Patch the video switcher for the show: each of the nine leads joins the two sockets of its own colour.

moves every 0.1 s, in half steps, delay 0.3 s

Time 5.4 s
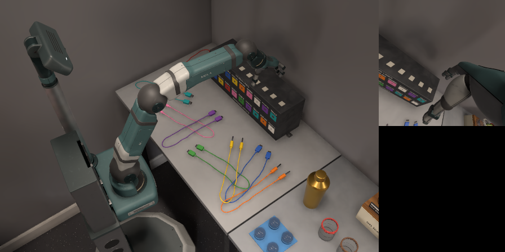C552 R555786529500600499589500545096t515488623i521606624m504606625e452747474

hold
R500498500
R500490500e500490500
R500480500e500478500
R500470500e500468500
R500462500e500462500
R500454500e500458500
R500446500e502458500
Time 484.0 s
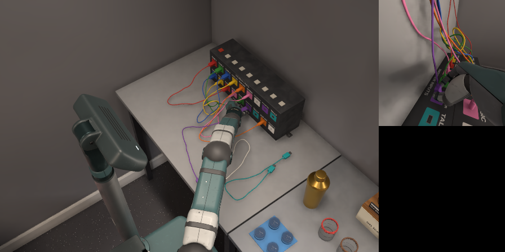C552 R538862555566562543446499584006t516533624i515563625m507545563e503780436

Rt500515496i502485495
Rt501517495i503483494
hold
R504498502i502483494
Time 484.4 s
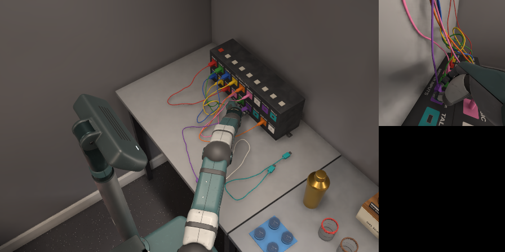C552 R538862554566562543446499584005t516534624i516563626m507545563e503780436

R506498503
R506498503500502502500
hold
R506500503500500500500
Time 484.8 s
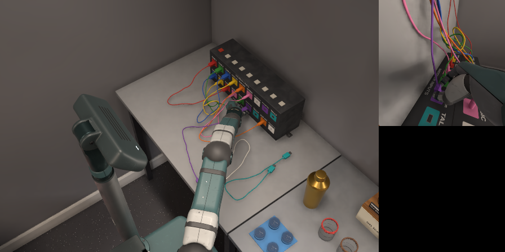C552 R538862555566562543446499584005t517534624i516563625m507545563e504780436

R506500503
R508500501
hold
R506498501
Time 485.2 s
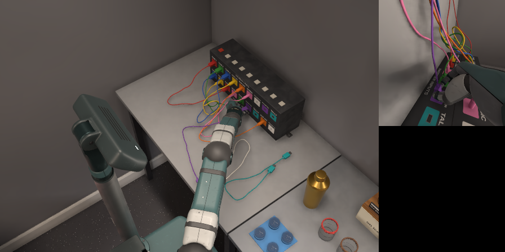C552 R539862555566562542447499585005t517534624i515563625m507545563e504780436

hold
R510498501t500522492i504478492
R516498502500502500500t500523491i504476491
R520498503t501523491
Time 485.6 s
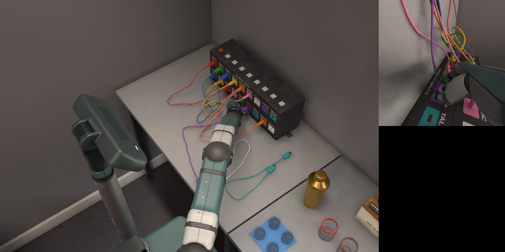C552 R539862555566562542447499585005t517534624i515563625m507545563e504780436

hold
hold
R522498501502502500500
R528498502502504500500t501528488i506470487
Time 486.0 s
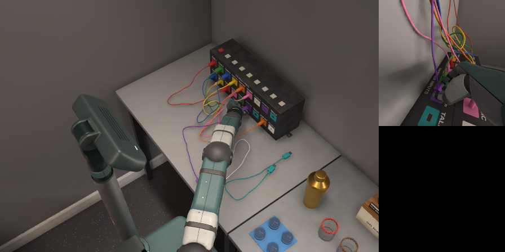C552 R539862555566562542447500585004t517535624i515563626m507545563e504781436

Rt501529487i506468486
Ri506468485
Ri506467485
hold
